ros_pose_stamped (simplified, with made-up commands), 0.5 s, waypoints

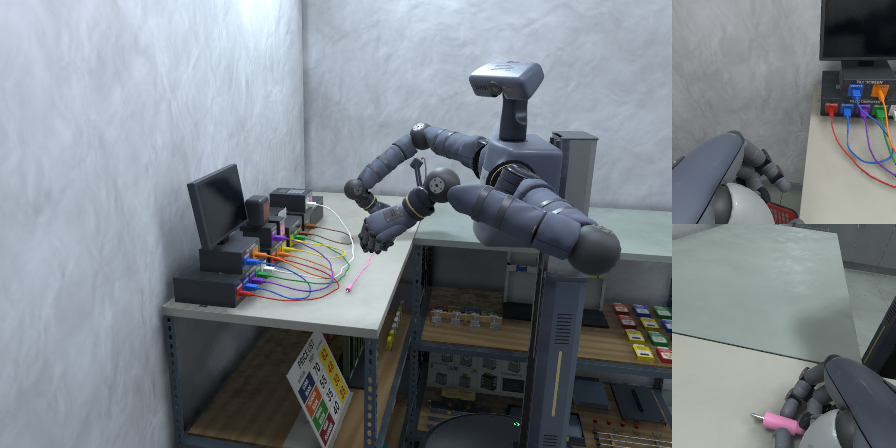R 372 -452 1, -12 -48 -87, -97 24 0, 2, tips 18 34 106, 19 57 108, 7 44 70, -10 40 62, -21 40 55. L 399 361 203, 17 -47 -86, -94 -34 0, 15, tips 15 -26 124, 15 -68 126, 6 -43 74, -10 -40 66, -22 -40 59. Base. Camera 358 1631 636, 10 -95 -29, -99 -10 0
right_pose: {position: {x: 0.3720, y: -0.4517, z: 0.0007}, orientation: {x: 0.594, y: -0.762, z: 0.158, w: 0.204}}
right_gripper: {position: 0.0016}
right_thumb: {thumb_x: 0.0178, thumb_y: 0.0340, thumb_z: 0.1060}
right_index: {index_x: 0.0190, index_y: 0.0573, index_z: 0.1078}
right_middle: {middle_x: 0.0066, middle_y: 0.0439, middle_z: 0.0695}
right_ring: {ring_x: -0.0096, ring_y: 0.0403, ring_z: 0.0615}
right_little: {little_x: -0.0208, little_y: 0.0397, little_z: 0.0553}
left_pose: {position: {x: 0.3993, y: 0.3605, z: 0.2033}, orientation: {x: 0.790, y: -0.555, z: 0.213, w: 0.149}}
left_gripper: {position: 0.0152}
left_thumb: {thumb_x: 0.0146, thumb_y: -0.0257, thumb_z: 0.1243}
left_index: {index_x: 0.0150, index_y: -0.0684, index_z: 0.1257}
left_middle: {middle_x: 0.0064, middle_y: -0.0434, middle_z: 0.0743}
left_ring: {ring_x: -0.0096, ring_y: -0.0398, ring_z: 0.0664}
left_little: {little_x: -0.0216, little_y: -0.0396, little_z: 0.0592}
base: {forward: 0.0000, left: 0.0000, turn_left: 0.000}

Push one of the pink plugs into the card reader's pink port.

right_pose: {position: {x: 0.3828, y: -0.4477, z: 0.0703}, orientation: {x: 0.692, y: -0.675, z: 0.201, w: 0.157}}
right_gripper: {position: 0.0000}
right_thumb: {thumb_x: 0.0180, thumb_y: 0.0369, thumb_z: 0.1040}
right_index: {index_x: 0.0194, index_y: 0.0533, index_z: 0.1055}
right_middle: {middle_x: 0.0066, middle_y: 0.0439, middle_z: 0.0648}
right_ring: {ring_x: -0.0105, ring_y: 0.0412, ring_z: 0.0580}
right_little: {little_x: -0.0208, little_y: 0.0397, little_z: 0.0533}
left_pose: {position: {x: 0.3992, y: 0.3603, z: 0.2036}, orientation: {x: 0.790, y: -0.555, z: 0.213, w: 0.149}}
left_gripper: {position: 0.0150}
left_thumb: {thumb_x: 0.0148, thumb_y: -0.0257, thumb_z: 0.1243}
left_index: {index_x: 0.0148, index_y: -0.0684, index_z: 0.1249}
left_middle: {middle_x: 0.0064, middle_y: -0.0433, middle_z: 0.0739}
left_ring: {ring_x: -0.0096, ring_y: -0.0402, ring_z: 0.0659}
left_little: {little_x: -0.0212, little_y: -0.0395, little_z: 0.0586}
